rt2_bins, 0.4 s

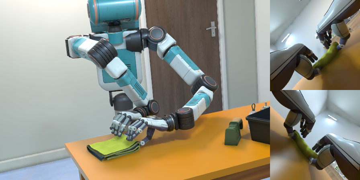R 480 -10 33, 49 -55 -67, 63 -31 71, 26, tips 15 27 122, 21 68 123, 4 68 122, -12 69 119, -28 71 108. L 557 38 33, 28 -69 -67, -10 67 -74, 26, tips 15 -27 122, 21 -68 123, 4 -68 123, -13 -68 119, -28 -71 108. Camera 1951 49 507, -98 1 -20, 3 99 -10

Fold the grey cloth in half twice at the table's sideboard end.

0 119 132 132 130 129 129 183 128 128 128 128 128 128 128 128 128 128 128 128 128 128 128 123 139 132 129 129 129 183 128 128 128 128 128 128 128 128 128 128 128 128 128 128 128
